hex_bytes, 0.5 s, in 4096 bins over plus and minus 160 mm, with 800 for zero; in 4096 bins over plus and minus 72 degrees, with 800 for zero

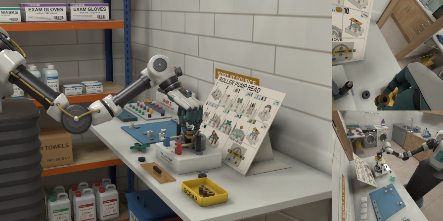R 77 395 1350, 0 100 0, 88 0 -47, 7, tips 15 30 124, 15 60 125, 7 44 64, -10 41 57, -22 41 51. Base. Camera 554, 0 24 97, 100 0 0

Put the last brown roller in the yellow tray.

3E8AD5B3B8067FC5BFFFF80080080080080080080180E7F97F580C7F3800800800800800800
